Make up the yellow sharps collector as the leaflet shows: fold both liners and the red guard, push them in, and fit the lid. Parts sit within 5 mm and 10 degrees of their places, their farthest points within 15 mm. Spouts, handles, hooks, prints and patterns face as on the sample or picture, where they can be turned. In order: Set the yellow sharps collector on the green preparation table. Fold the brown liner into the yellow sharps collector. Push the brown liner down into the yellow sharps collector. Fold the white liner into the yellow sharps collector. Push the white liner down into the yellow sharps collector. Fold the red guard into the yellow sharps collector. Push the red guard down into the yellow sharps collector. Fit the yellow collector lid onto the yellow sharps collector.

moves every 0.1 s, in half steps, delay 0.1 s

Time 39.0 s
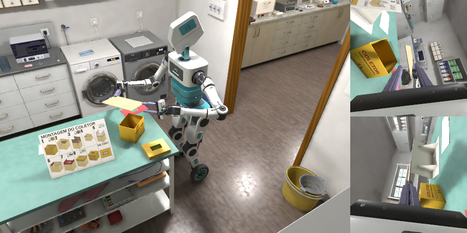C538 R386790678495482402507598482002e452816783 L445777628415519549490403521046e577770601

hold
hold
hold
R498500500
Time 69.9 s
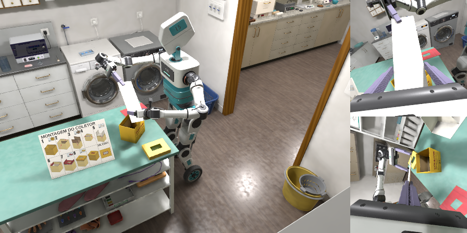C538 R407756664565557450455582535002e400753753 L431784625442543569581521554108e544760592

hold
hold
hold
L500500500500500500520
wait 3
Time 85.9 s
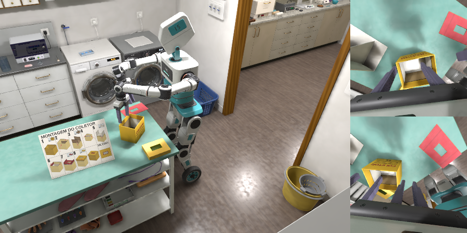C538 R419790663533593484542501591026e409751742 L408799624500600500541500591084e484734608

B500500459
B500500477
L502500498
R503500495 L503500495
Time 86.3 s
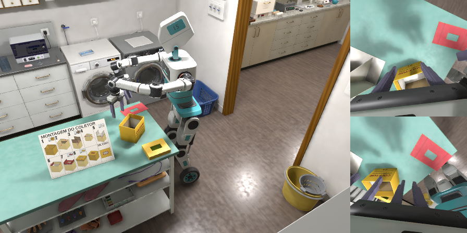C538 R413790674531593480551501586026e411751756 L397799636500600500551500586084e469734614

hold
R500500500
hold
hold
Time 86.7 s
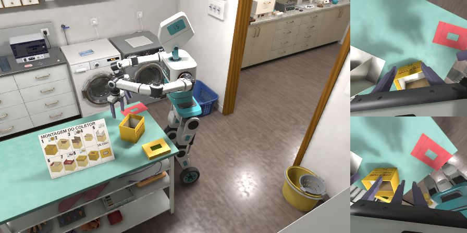C538 R413790673531593481551501586026e412751755 L398799635500600500550500586084e470734613

L500500500
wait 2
R509504525 L502506524500504500500
R517508550502500500500 L505514552500510500460
R525512573 L508522576498514500460
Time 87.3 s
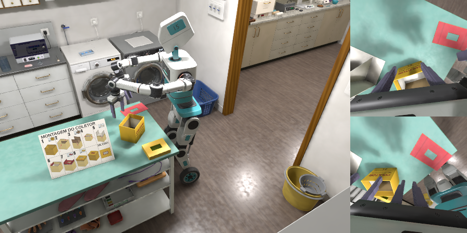C538 R415791677531593481551501586026e410753761 L398800638500600501552500585084e469734614

R531514584 L510530588498516498460
R532516586 L512538591500516498460
R531516584 L514540591502514500480
R531514582 L516542591502514500500
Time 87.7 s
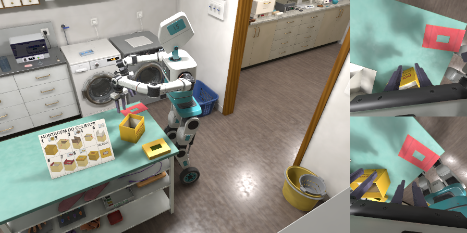C538 R421794695531593481551501586026e408759779 L401807658500600499562500579044e464737619

R531512580 L518544590500514500500
R530514578 L520546588500514500500
R530514576 L521546586502514500500
R530514574 L521546586502512502500
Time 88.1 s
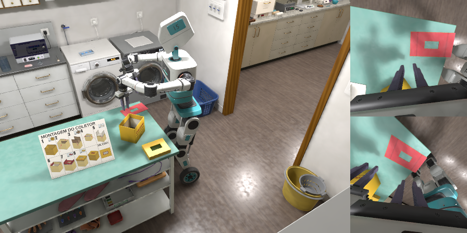C538 R427797710531593481551501586026e410761793 L405816675500600499569500572030e460740625

R530514574 L525546585500512500500
R528514574502500500500 L527544584500514500500
R527512572 L527542584500514500500e477512551
R523510561 L523534573502510500500e483510542
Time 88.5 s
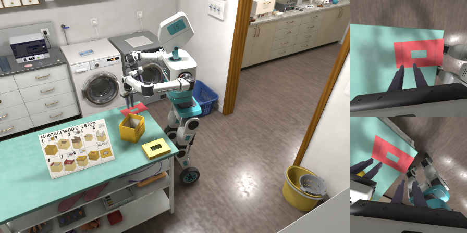C538 R434800726531593481551501586026e415763809 L410826693500600499576500565030e454745634

R518508545 L518524554502508500500
R511504525 L511514528
hold
hold
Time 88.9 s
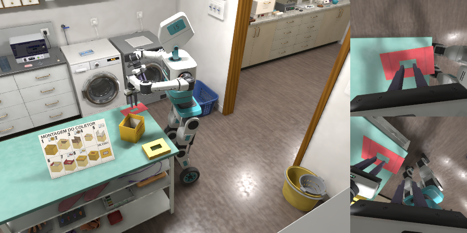C538 R438802736531593481551500586026e420763820 L415831706500600500580500560030e451747642

hold
hold
L498514500
L498530498498500502500
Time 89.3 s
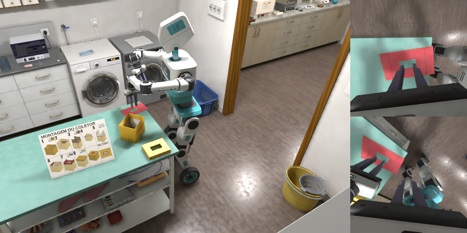C538 R438802736531593482551500586026e420763820 L414832706500600500580500560030e451747642

L498540498
L498542498500500500529
L498530498
L500516498
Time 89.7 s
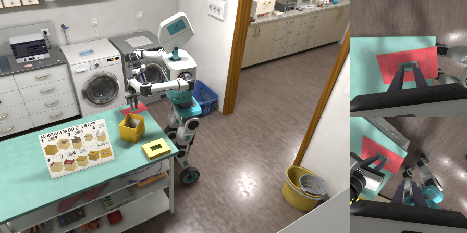C538 R438802736531593482551500586026e420763820 L414839705500600500580500560030e451751643

hold
L500504500
hold
hold
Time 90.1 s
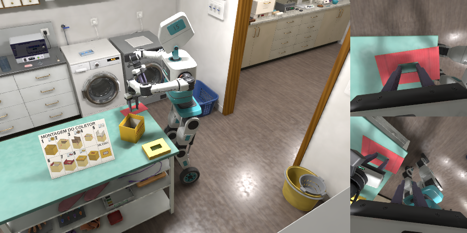C538 R438802736531593482551500586026e420763820 L414841705500600500580500560051e451752643

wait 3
L502484500
R496500501498502498500 L499464496500502502500
R482496503496502499500 L493438475499512504500
R467494506493504497500 L488424453497524505500
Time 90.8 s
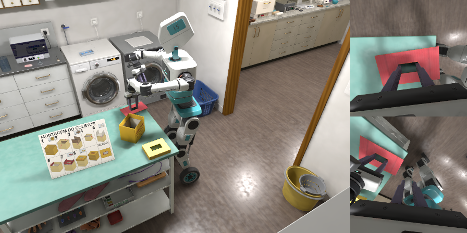C538 R436801737532593480552501585026e421763821 L413833703498600500582502557051e452748640

R454492504493504495500 L483422440495532505500
R447490501491506496524 L484426436495534507500
R445488498491506497500 L487428437495536507500
R444488496491506497500 L487430441495536507500
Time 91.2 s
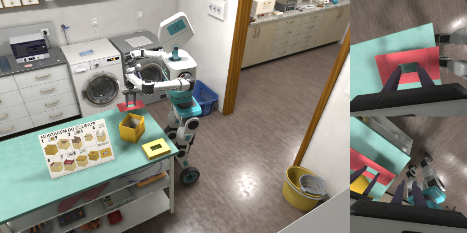C538 R425799737534590473555504583026e423763823 L410817689492600498594508534051e457738630

R444486492491506496500 L488434447493536507500
R443486488491506496500 L492438453493536507500
R444486484491504497500 L494444456495536507500
R445486479491504497500 L497448462495536507500
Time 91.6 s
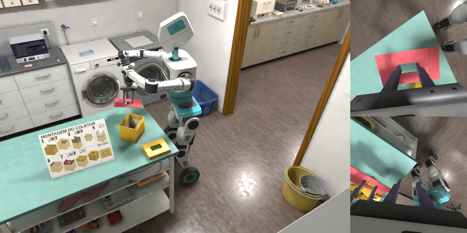C538 R414796735535587466559508581050e422763822 L408804680486599497598514510051e462733624

R448486473491506497500 L498452468493536507500
R450486470489506496500 L501458473493536507500
R453486466489506496500 L504464479495536507500
R456488459491506497500 L505470483495536507500
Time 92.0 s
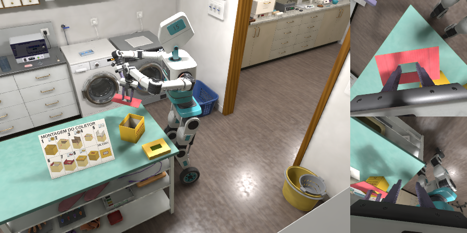C538 R402793728537582457562512577050e417764814 L408793673479598498596520479051e469729616

R461490454491506497500 L508474488495536507500
R466490449491506497500 L511480494495536507500e525490479
R472490444489506498500 L512488500496536509500
R479492439489506496500 L515496505495534507500
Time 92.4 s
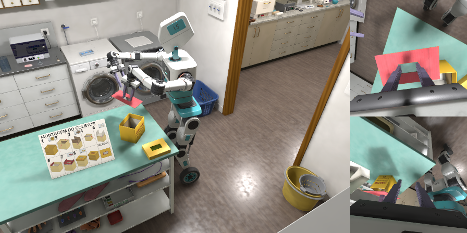C538 R395791719537579452565515574050e414764807 L410789671473596501586524455051e473728612

R486496431491506496500 L518504511495534507500
R491496428491506497500 L521510515495536507500
R497498436491506497500 L519512515497530507500
R499498449493504497500 L515510514497522505500
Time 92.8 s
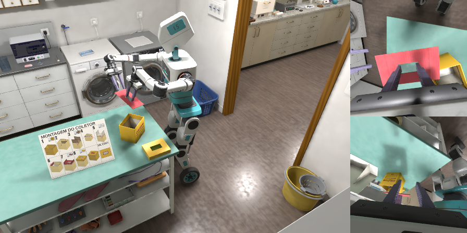C538 R392790703538574444569518570050e411765796 L414790674468594506568527432051e478729608

R499500474 L509506506498512502500
hold
R500500500 L500500500
hold
